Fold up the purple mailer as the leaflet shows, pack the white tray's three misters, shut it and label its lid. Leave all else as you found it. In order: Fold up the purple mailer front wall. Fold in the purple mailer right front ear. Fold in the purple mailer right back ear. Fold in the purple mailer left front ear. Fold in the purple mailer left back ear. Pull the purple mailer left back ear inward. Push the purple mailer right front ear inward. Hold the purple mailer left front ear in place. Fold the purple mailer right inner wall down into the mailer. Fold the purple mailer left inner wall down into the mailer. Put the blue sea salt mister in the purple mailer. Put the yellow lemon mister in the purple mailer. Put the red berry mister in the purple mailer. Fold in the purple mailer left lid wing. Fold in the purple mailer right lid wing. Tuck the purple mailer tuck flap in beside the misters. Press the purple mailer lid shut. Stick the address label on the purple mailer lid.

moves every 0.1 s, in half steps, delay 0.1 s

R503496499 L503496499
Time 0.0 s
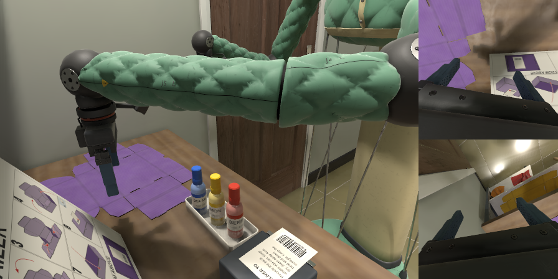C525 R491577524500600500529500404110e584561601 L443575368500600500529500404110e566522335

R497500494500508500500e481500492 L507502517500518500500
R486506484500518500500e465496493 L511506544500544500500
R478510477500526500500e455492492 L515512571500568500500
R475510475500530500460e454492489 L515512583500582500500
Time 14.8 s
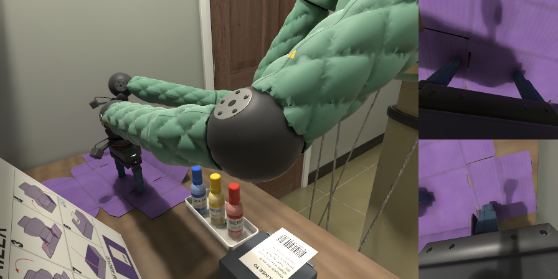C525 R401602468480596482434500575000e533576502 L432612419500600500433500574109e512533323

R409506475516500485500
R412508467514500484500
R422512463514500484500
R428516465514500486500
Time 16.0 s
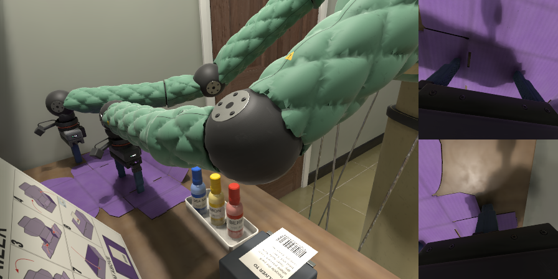C525 R374611458500600500434500575000e499549483 L432612419500600500433500574110e512533323

R502510484
R508506479500498500500
R513500481
R513498488
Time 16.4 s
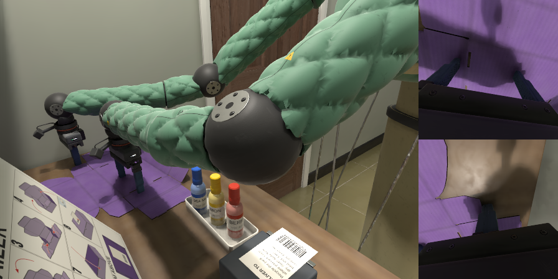C525 R374613455500600500433500574000e499550481 L432612419500600500433500574110e512533323

R510494491
R510484491
R510472489
R514462486
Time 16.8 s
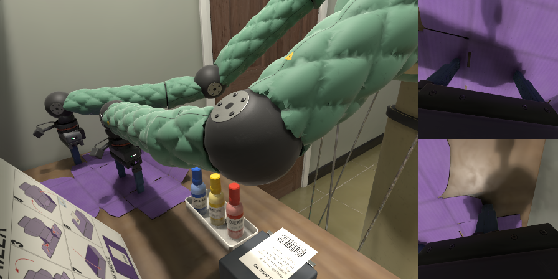C525 R375610455499600501433499574000e500551481 L432612419500600500433500574110e513533323

R518456481e489488496
R524456475 L504514500
R527460472
R529472468
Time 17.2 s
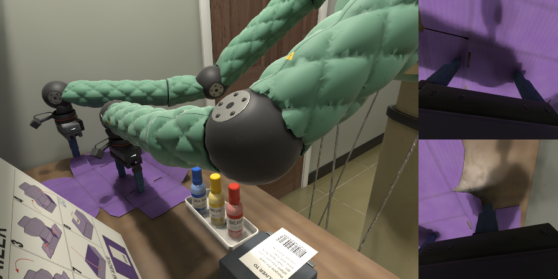C525 R377602452499600501433498574000e501552483 L432612419500600500433500574110e513533323

R531484467
R532500465
R532510465
R532510465497500497500
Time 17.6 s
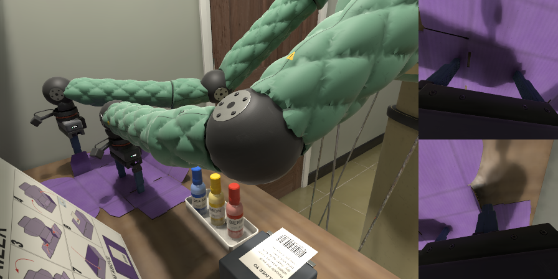C525 R384600444500600500433500574000e506556480 L432612419500600500433500574110e512533323

R534512466494500493500
R534514466492500493500
R531518467492500493500
R526524471492500493500
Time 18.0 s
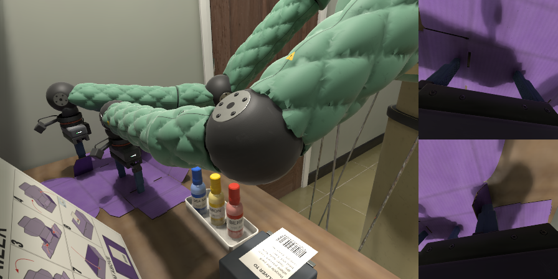C525 R390603438504600496433505574000e508559478 L432612419500600500433500574110e512533323

R522528476494500493500
R519530484493500495500e493494489
R513528488493500495500e490490492
R508522495495500496500
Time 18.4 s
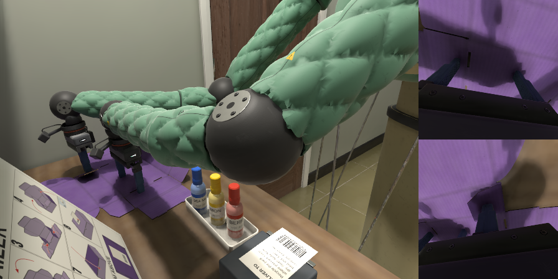C525 R394609434509599491433513573000e511561475 L432612419500600500433500574110e512533324

R506512500498500499500 L506508500
R518490521497500508500 L522478504496502505500
R533472542496502518500 L541444509490500509460
R549468557493502525500 L561414518486500514460
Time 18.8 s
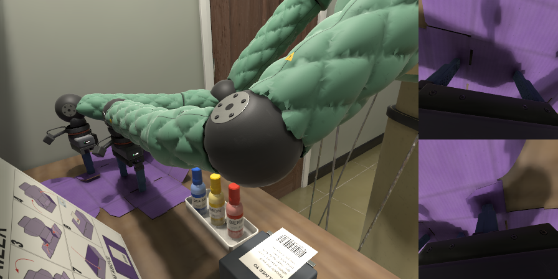C525 R397609438504599488433511573000e517567480 L436608419497600497433500574104e513532321

R558474557492502529540 L576408526486500516460
R552488549494502528540 L591426536486500516460e488480498
R540498536495502524540 L599446543486500516460
R521510518499500515540 L603466549484500515460
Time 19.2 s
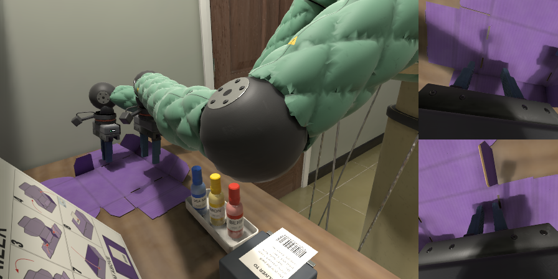C525 R407606448484597484432501574039e535578490 L454593427484598487433499574032e511528318

R506516507500500504540 L606484548484498515468
R500518500500500500540e491494501 L604510547486498516500
R503518499500500500531 L592534538486500514500
R504520500 L558558515490500509500
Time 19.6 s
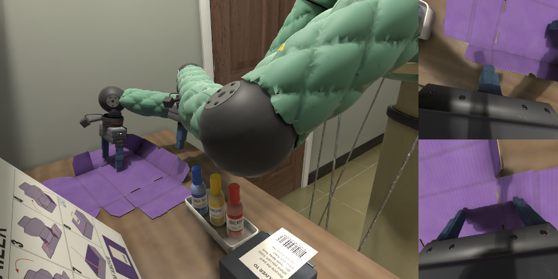C525 R407610449482597484432500574108e537579492 L472593435475594477432499574000e511531324

R503522497 L526570488
R501514496 L495562456
L474538433
L456508428
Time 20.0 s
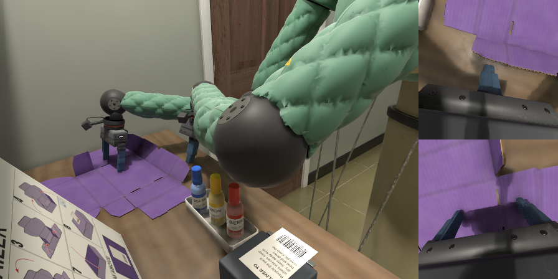C525 R408612449482597484432500574110e538579492 L475607429472592474432500574000e515536322

L448480438
L448472457
R503512499 L452478474
L450480492
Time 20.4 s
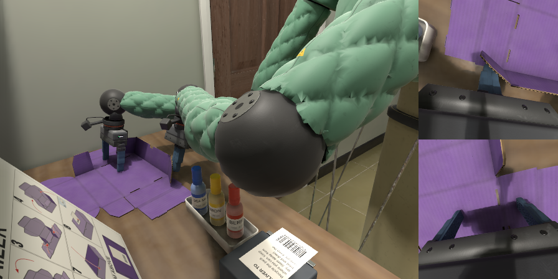C525 R407612449482597484433500574110e538579492 L464603420472593475432500574000e514531315

L449484507
L449490517503502503500
L457498525506504507500
L464506529508504507500
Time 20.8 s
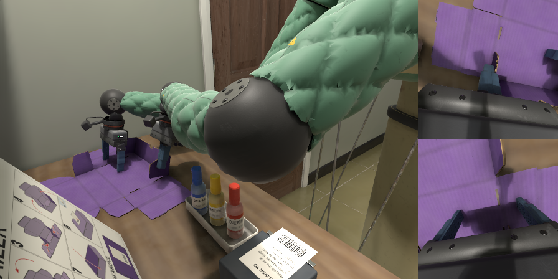C525 R407612449482597484433500574110e538579491 L454602423471593477433498575000e511529319

L472512535509504510500
L484518543509506510500
L494524545509506510500
L504526540
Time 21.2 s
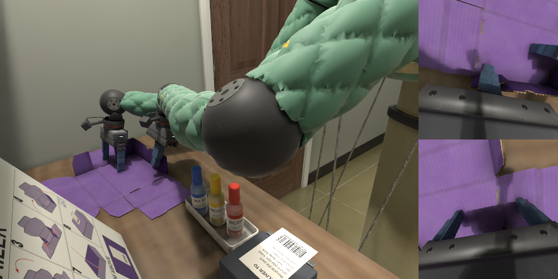C525 R407612449482597484433500574110e538579491 L449605431464592484437489576000e511531324

L510516531
L510506519502500501500
L507498498500500500500
L502478467495498496500
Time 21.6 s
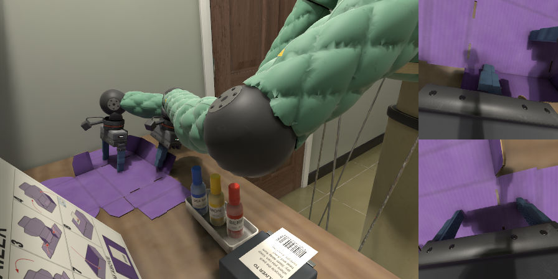C525 R407612449482597484433500574110e538579491 L450607435463592485437488577000e511533327

L503462439491494490500
L519462430488492487500e495472462
L535476434490494488500
L521486414504496489500
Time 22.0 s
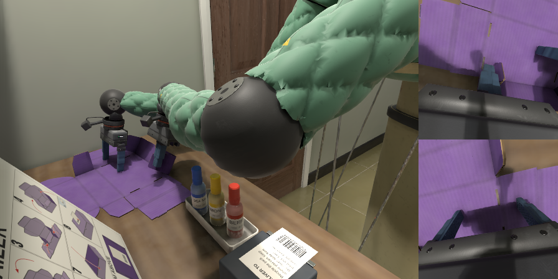C525 R407612449482597484433500574110e538579491 L453602424470593477434497575000e511529321

L491496390519500488500
L447506389528500487500
L418512416530502488540
L416512444522502487540
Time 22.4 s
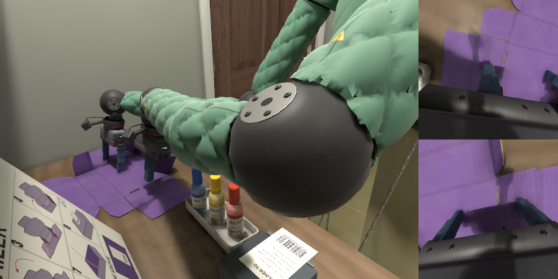C525 R407612449482597484433500574110e538579492 L445602402479598493433491574000e519527299

L429508461513500483540
L447510476508500484540
L455518477508502484540
L472528483507502486540
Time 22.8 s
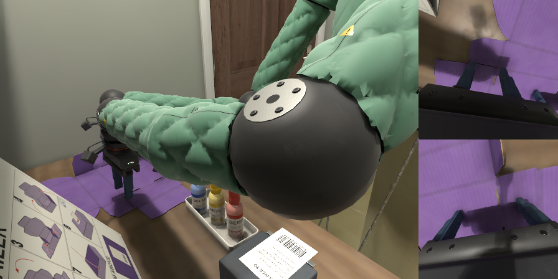C525 R407612449482597484433500574110e538579492 L433605396490599500432493573058e518526300

L488532491504500489540
L497522497502500494522
hold
hold
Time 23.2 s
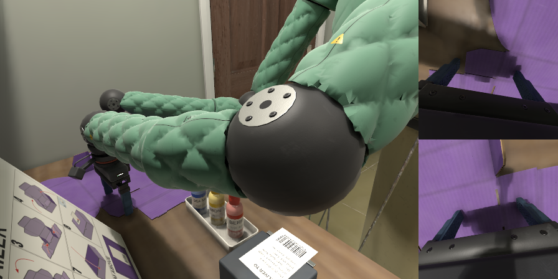C525 R407612449482597484433500574110e538579492 L430611394497600503432496574110e518528303

hold
L500506504
L498512510500502500500
L493510512
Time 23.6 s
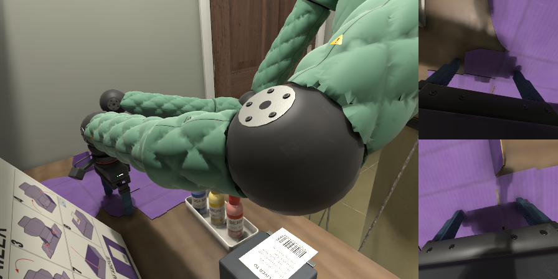C525 R407612449482597484433500574110e538579492 L430612395497600503433495574110e517528304

L491502514
L492498510
L495494509
L497482509
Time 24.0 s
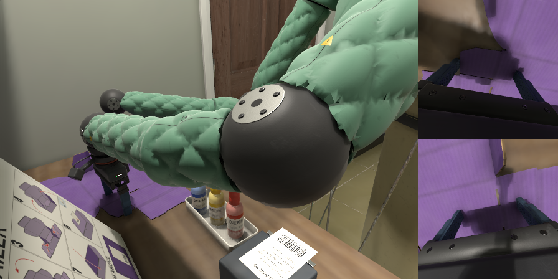C525 R407612449482597484433500574110e538579492 L429613396498600502433497574110e516528307

L496470511
L493458514e484482509
L489452519
L482452525
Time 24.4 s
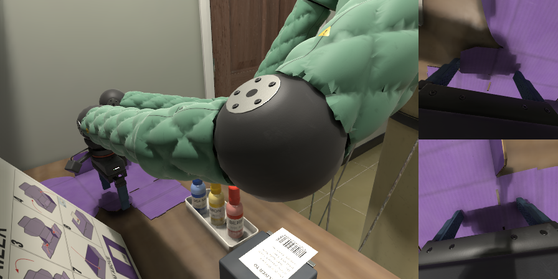C525 R407612449482597484433500574110e538579492 L428607397498600502433497574110e515526306

L480458531
L477466534
L474480535
L474494537509500505500
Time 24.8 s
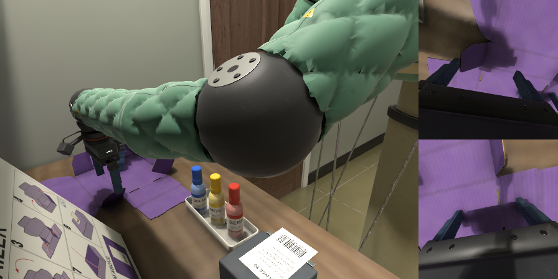C525 R407612449482597484433500574110e538579492 L423597402499600501433498575110e510521311

L474508537512500509500
L476522531521500508500
L480536527528500504480
L485544522533500504500
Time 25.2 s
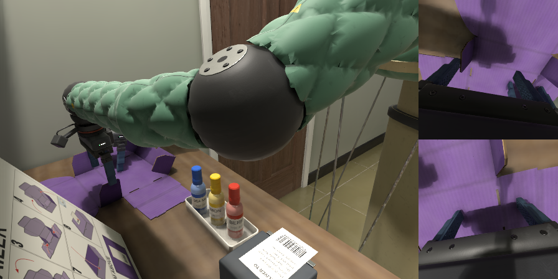C525 R407612449482597484433500574109e537579491 L419598407498600508434493574110e508521315

L489518513529502502460
L495516507526504499500
L500522506523504496465
L500524506517502495500
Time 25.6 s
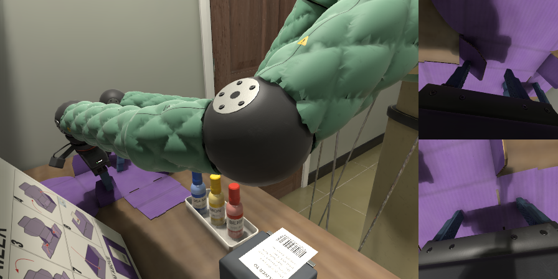C525 R407612449482597484433500574109e538579492 L416605410501596528435479573051e513530316

L497522508512502496500
L496518505508502496500
L500508500507502494500
L510484491508504479500
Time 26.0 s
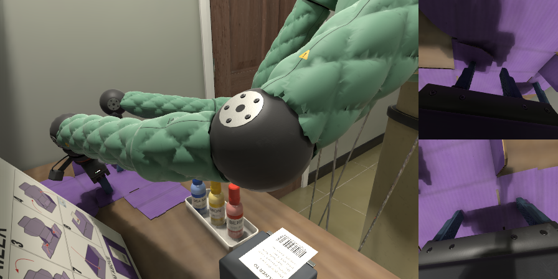C525 R407612449482597484433500574109e538579492 L415609411505594534435477572050e514532319

L519466477510506461500
L528476459512508449500
L533498444511506447500
L535510440510504457500e484496539
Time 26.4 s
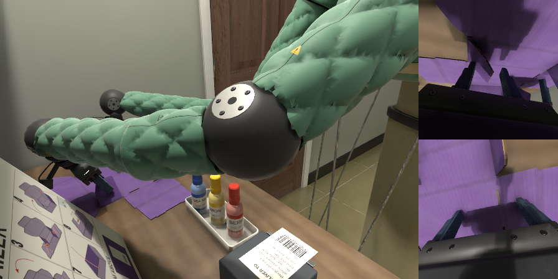C525 R407612449482597484433500574109e538579492 L419605405531586540433490574050e511531322

L529510449507502469500
L519506466502500484500
L509500488500500494460
L503496499500500500460
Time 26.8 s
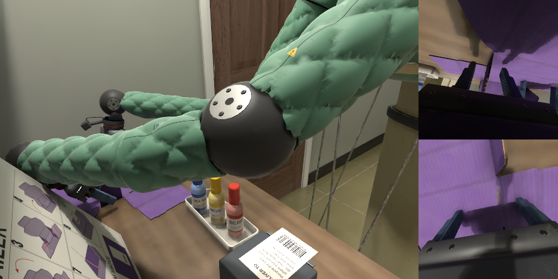C525 R407612449482597484433500574109e538580492 L424607397547577543433500574050e511531324

L502498501500500500460
L503498499498500499460
L503498499500500500477
hold
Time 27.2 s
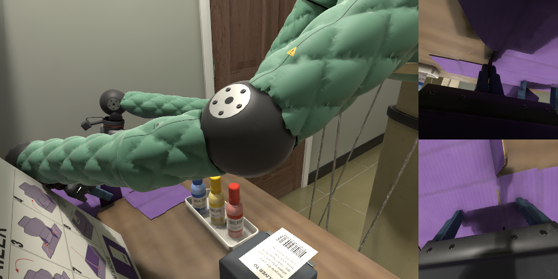C525 R407612449482597484433500574109e538580492 L424607397547577543433500574003e511531325

hold
hold
L503494499493500508500
R504508500499500502500 L504492500486500514500
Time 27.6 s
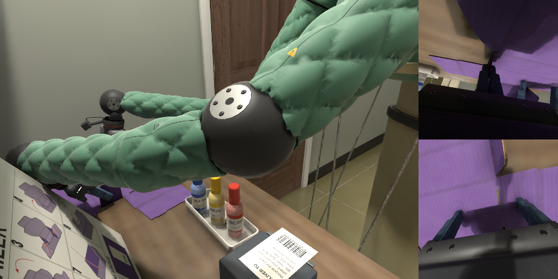C525 R407612449482597484433500574109e538580492 L424607397547577543433500574002e511531325

R503486510493500508500 L506490500484500515500
R507464522485500518500 L506490500483500517500
R519452541478500524500 L509486503475500527500
R538458554476500525460e568524542 L514482509467500537500
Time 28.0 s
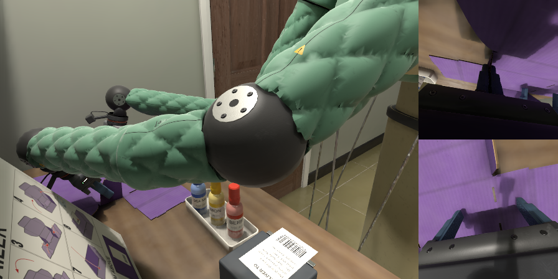C525 R408608452474594477433500574110e542581494 L424606397537587533433500574002e512530318

R547466564475500527460e581526545 L517482511463500542500
R549472563475502527460e584524537 L517486513463502542500
R546478560475502527460 L515488512461502543500
R538482552478500524460 L515490512461502543500e482472504
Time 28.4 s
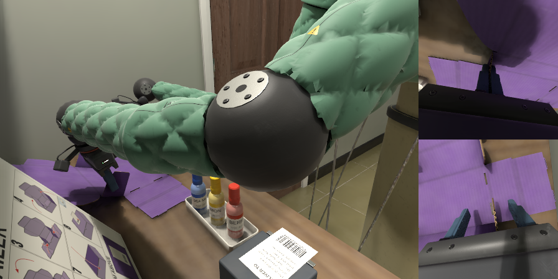C525 R417601465457582461433500574067e560587503 L427602400509599509433500574002e513525309

R523490530488500515460 L515494512461500543500e481476512
R511496510496500505461 L517496513461500543500
R501498492504500495500 L519498513461500541500
R498498489512500485500 L519498513462500539500
